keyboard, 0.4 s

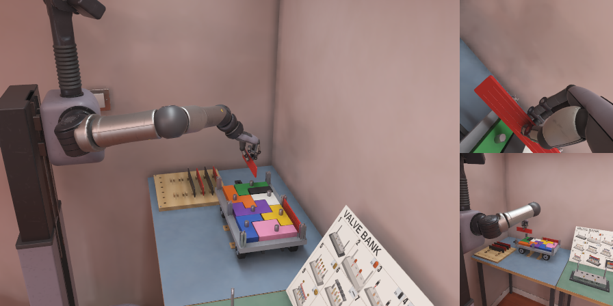R 74 680 1413, 5 100 2, 97 -5 22, 0, tips 12 33 104, 20 45 106, 6 45 106, -8 36 47. Base. Camera 873, 0 42 91, 100 -1 0

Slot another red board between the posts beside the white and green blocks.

> d66 f20 s34 l1
